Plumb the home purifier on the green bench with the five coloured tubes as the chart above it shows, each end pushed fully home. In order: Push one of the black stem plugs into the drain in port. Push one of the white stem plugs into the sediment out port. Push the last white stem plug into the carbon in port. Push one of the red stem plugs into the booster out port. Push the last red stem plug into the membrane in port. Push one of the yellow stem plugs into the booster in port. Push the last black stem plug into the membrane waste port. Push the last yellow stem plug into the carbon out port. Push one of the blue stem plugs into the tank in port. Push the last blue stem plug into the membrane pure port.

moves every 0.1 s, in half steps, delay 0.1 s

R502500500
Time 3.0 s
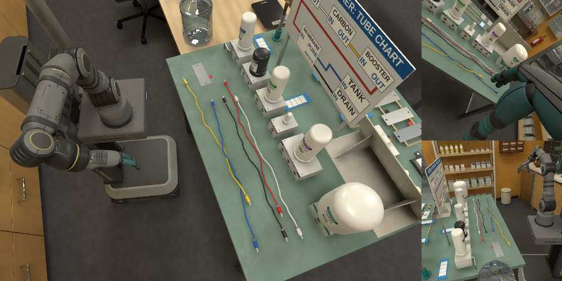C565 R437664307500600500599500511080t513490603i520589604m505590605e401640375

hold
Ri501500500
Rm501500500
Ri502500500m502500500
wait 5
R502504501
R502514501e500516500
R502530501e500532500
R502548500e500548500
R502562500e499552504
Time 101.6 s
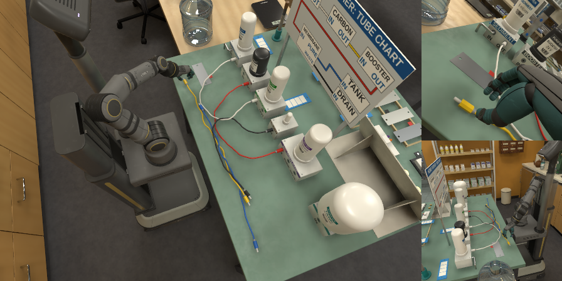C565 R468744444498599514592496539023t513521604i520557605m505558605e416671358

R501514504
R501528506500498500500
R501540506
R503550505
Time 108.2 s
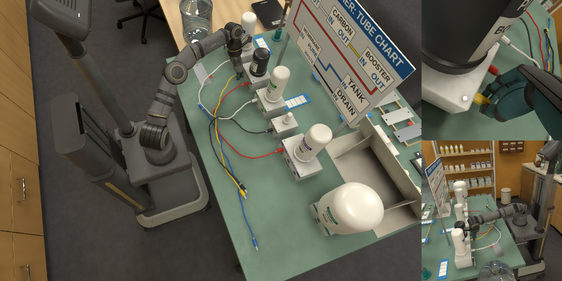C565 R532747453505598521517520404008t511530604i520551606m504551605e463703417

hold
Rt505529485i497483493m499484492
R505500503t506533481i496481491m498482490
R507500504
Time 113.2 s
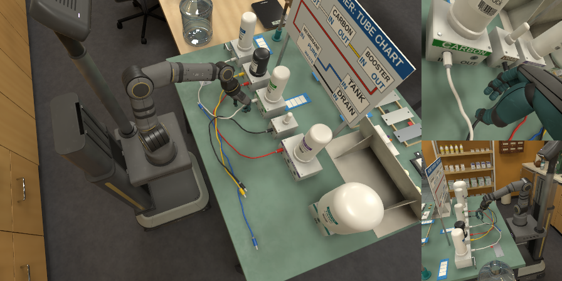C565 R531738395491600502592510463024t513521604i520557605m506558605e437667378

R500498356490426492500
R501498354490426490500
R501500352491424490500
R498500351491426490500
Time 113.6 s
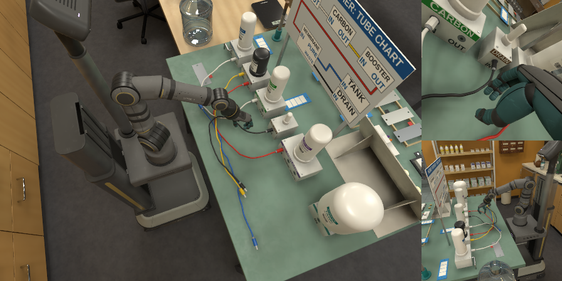C565 R531737372496600494600504505024t513521604i520557605m506558605e432666368

R498502351493424489500
R498506357493428489500
R500510369495434489500
R502518393496446491500
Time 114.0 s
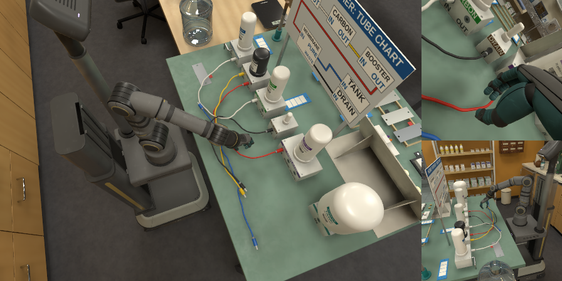C565 R530738347505599491589499546024t513521604i520557605m506558605e438665360

R500526422496460493500
R501530452497476495500
R501528477
R500518492500496498500
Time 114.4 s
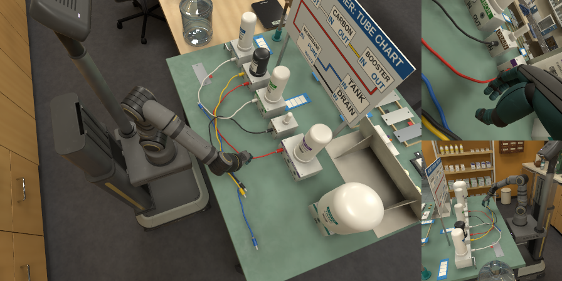C565 R531742335512599492576496565024t513521604i520557605m506558605e447665357

R500510498
hold
hold
hold
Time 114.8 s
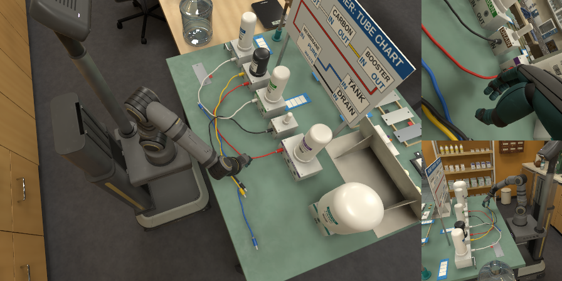C565 R531744334512599492576496565024t513521604i520557605m506558605e448666357

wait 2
B500495500
B500483500
B500468500
B500456500
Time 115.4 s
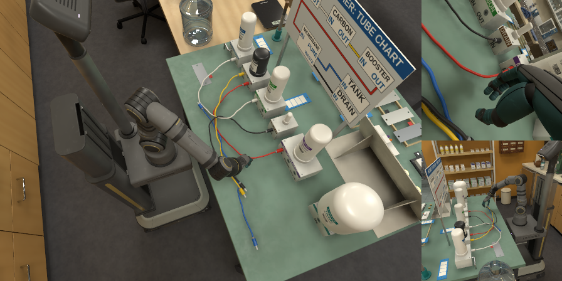C565 R532744331512599492576496565024t513521604i520557605m506558605e450666351

B500452499
B500458499
B500472500
hold
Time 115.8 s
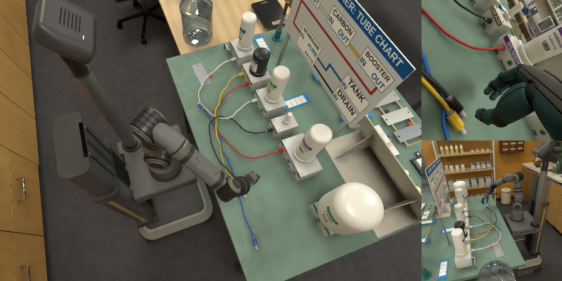C565 R538744313512599492576496565024t513521604i520557605m506558605e456666336

hold
hold
R502500500
hold
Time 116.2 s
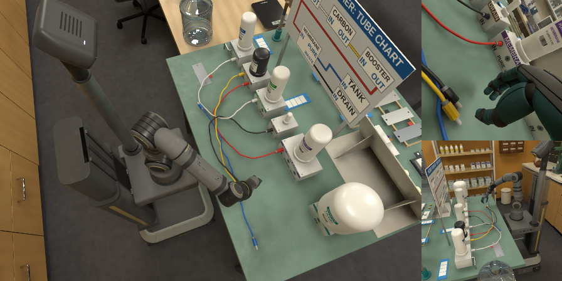C565 R538744312512599492576496565024t513521604i520557605m506558605e456666335

hold
hold
R504506501500502500500
R507514503500504500500
R509528504500508500500
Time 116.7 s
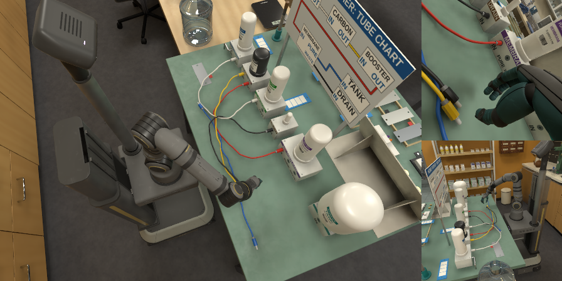C565 R539745312512599492576496565024t513521604i520557605m506558605e456666335

R512540506500510500500
R510548506
R507548504500506500500
R504540501
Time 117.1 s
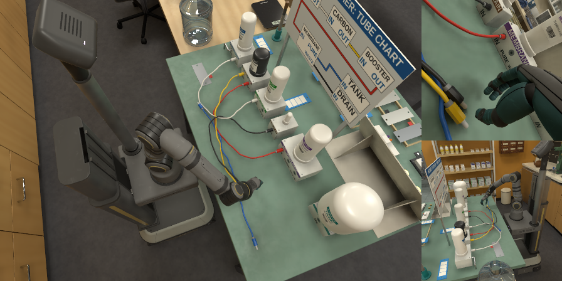C565 R540752313512599491579496561024t513521604i520557605m506558605e460666335

R502528500
R497516497
R490506494
R482502486
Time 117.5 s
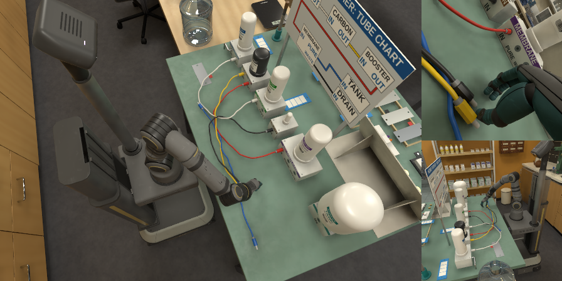C565 R540756313512599491579496561024t513521604i520557605m506558605e462666335

R477500481
R477500481
R483500488
R493500497
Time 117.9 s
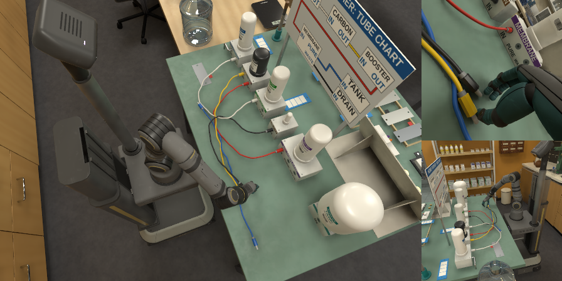C565 R536756310512599491580496560024t513521604i520557605m506558605e460666335

R503500505
R508500517
R503500524
R493500530
